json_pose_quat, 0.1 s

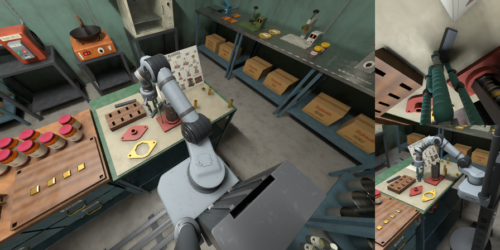R 653 -11 27, 3 -1 -100, 2 -100 1, 43. Base. Camera -2 130 746, 46 -31 -83, -56 -83 0
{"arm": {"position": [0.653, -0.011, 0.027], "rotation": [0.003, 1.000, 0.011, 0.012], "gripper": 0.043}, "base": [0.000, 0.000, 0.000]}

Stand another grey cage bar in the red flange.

{"arm": {"position": [0.648, -0.027, 0.026], "rotation": [0.000, 0.992, -0.124, 0.005], "gripper": 0.040}}
